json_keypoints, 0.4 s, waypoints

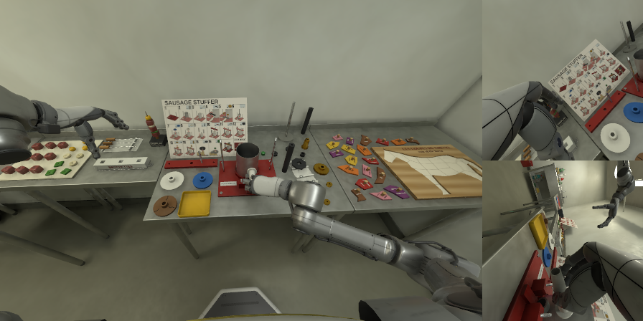R 515 -74 101, 70 18 -69, 3 96 28, 17, tips 16 33 134, 26 66 135, 7 67 135, -11 47 61. L 556 380 314, 17 -5 -98, -95 25 -17, 104, tips 9 10 133, 25 -112 135, 6 -113 135, -11 -113 131. Base. Head -3 46. Camera 135 -3 638, 69 -4 -72, -5 -100 0
{"right": {"points": [431.1, -95.5, 183.2, 514.8, -91.6, 95.3, 516.0, -56.2, 105.8], "thumb": [15.7, 33.2, 134.1], "index": [26.1, 65.7, 135.0], "middle": [6.7, 67.0, 135.3], "ring": [-11.2, 46.7, 60.6]}, "left": {"points": [535.5, 385.3, 432.4, 496.9, 395.6, 303.5, 614.5, 364.1, 325.0], "thumb": [8.8, 9.9, 133.1], "index": [24.9, -112.4, 134.9], "middle": [6.5, -112.6, 135.3], "ring": [-11.3, -113.2, 131.3]}, "base": [0.0, 0.0, 0.000], "head": [-0.054, 0.803]}

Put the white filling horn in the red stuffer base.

{"right": {"points": [425.6, -83.3, 160.4, 511.8, -72.3, 76.9, 511.7, -50.4, 82.7], "thumb": [16.2, 53.1, 127.7], "index": [23.9, 57.7, 132.1], "middle": [5.9, 57.2, 131.7], "ring": [-11.2, 46.0, 60.6]}, "left": {"points": [535.4, 383.9, 432.9, 496.4, 394.3, 304.1, 614.4, 363.9, 325.3]}, "base": [-0.1, 0.3, 0.000], "head": [-0.059, 0.803]}
